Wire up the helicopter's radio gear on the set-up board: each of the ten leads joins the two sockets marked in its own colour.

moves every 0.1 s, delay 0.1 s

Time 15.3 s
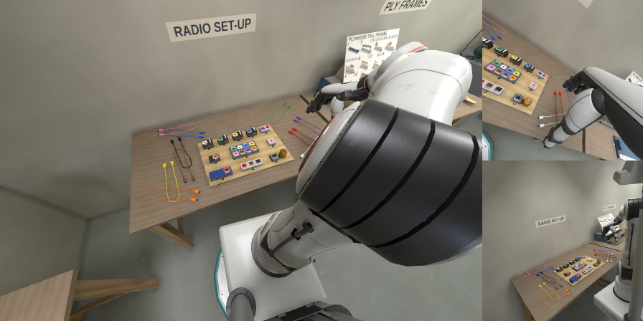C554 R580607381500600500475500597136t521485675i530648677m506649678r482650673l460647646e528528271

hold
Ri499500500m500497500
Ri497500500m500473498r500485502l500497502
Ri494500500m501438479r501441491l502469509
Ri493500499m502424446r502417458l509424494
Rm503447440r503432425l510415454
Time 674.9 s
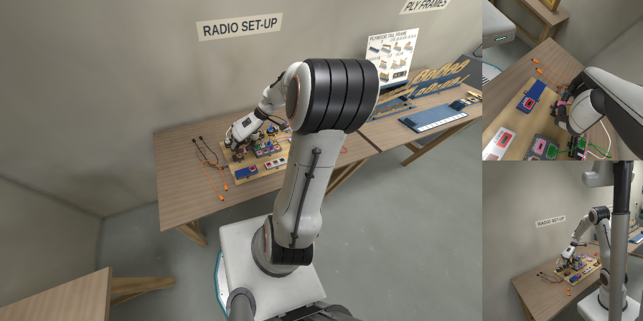C554 R506652382497599511406501465000t525553654i526582655m509563589r486561580l469559572e533533304

R522498508518500506500
R520501508518499505500
R520503508517499505500
R519505508516500505500
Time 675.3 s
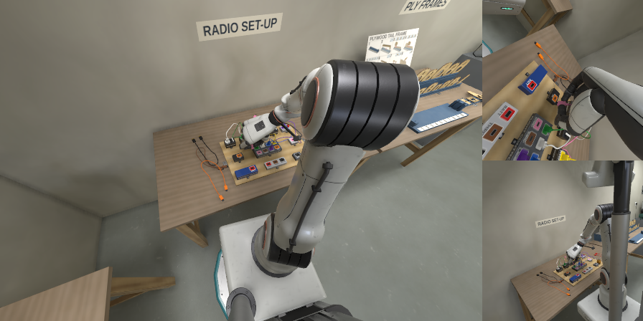C554 R514652387488593534406501465000t525553654i526582655m509563589r486561580l469559572e535531298

R517508507516500505500
R516510507515500504500
R514513506513500503500
R512515505511500503500
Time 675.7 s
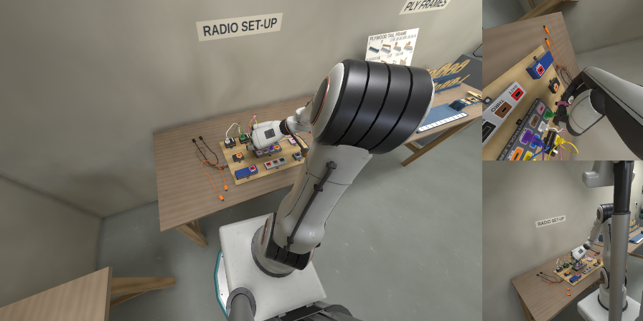C554 R522656392481580556406502465000t525553654i526582655m509563589r486561580l469559572e539532299

R507517503507500502500
R503516501
R501509500
hold
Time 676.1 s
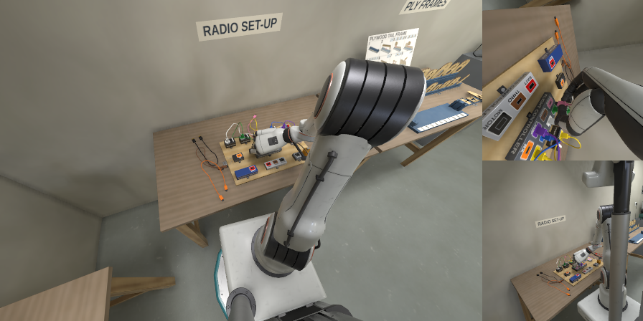C554 R524662393479576561406502465000t525553654i526582655m509563589r486561580l469559572e542534303

R500499499
hold
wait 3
R499500500
hold
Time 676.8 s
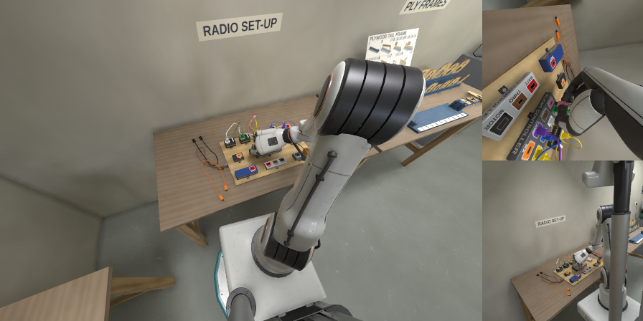C554 R524662393480576561406503466000t525553654i526582655m509563589r486561580l469559572e542533303

hold
hold
R501502500498501506500
R502505501496502512500
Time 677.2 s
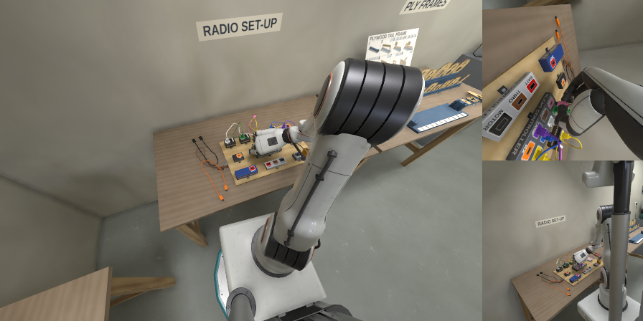C554 R523662394479576561406501466000t525553654i526582655m509563589r486561580l469559572e542534304

R503506502496503512500
R502505502497502508500
R501504500498501504500
R500503499
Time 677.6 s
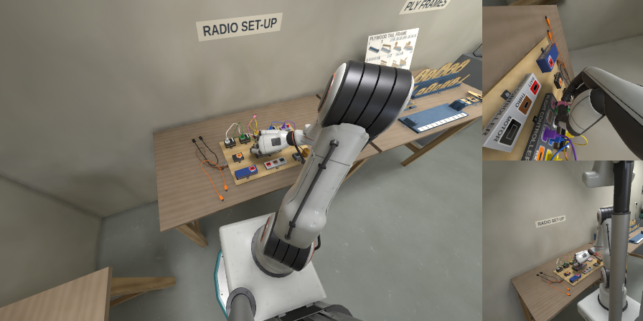C554 R524665394470576557406486469000t525553654i526582655m509563589r486561580l469559572e547537311

R500504499
R500504499
hold
hold
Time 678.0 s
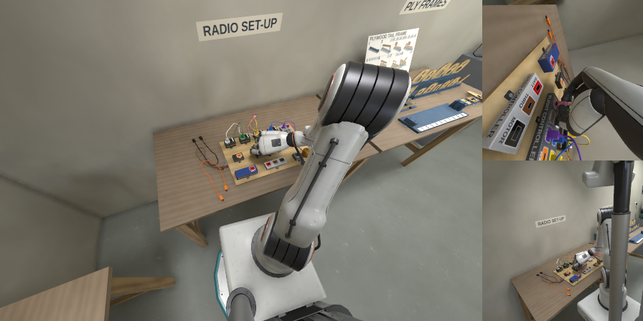C554 R524666394469576557406485470000t524553654i526582655m509563589r486561580l469559572e548538313

R499501500501503499500
R499502499502505498500
R499502499500505498500
R500502500497502498500
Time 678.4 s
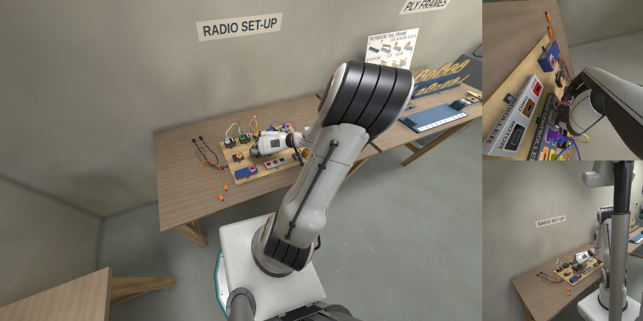C554 R524666394473576559404487474000t524553653i526582655m509563589r486561580l469559572e547537311

R501502500498497501500
R502503499501493505500
R501503499504491503500
R500503499506492499500t505521489m500501500
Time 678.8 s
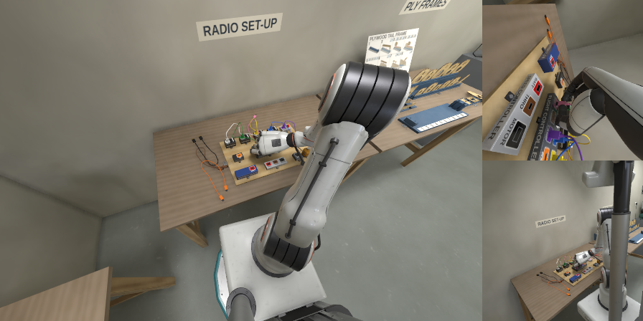C554 R524666394468576557406484469000t524553653i526582655m509563589r486561580l469559572e548539313

R499503499504496496500
R499503499500500495500
R499504500498505498500
R500505500497507501500
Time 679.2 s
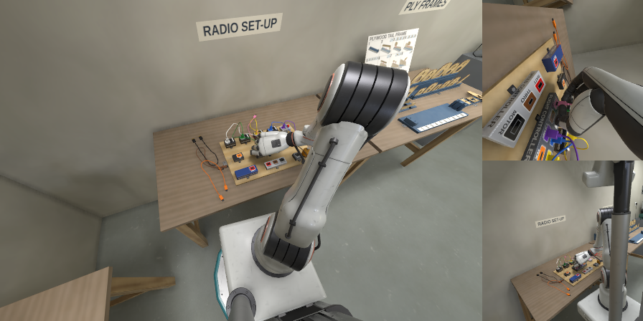C554 R524666394470575559407490465000t524553653i526582655m509564589r486561580l469559572e548538313

R501506500499504502500
R500506499500500501500
R500506499
hold
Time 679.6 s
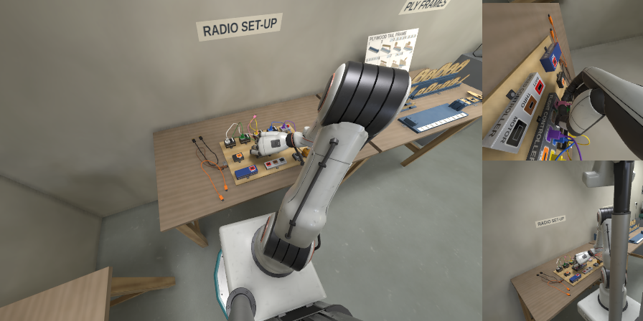C554 R524667394471576558406487469000t524553653i526582655m509564589r486561580l469559572e548538313

hold
R500505499501502500500
R500505499501503500500
R500505499500499500500
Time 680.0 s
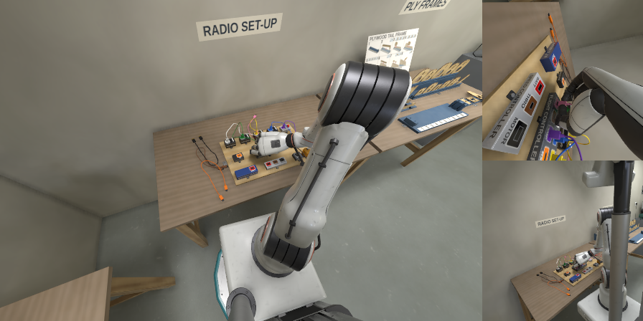C554 R524667394472575559405487471000t524553653i526582655m509564589r486561580l469559572e548538312

R500506500500495500500
R500506500500498500500
R500507499500504500500
R500506499500502500500t504521490
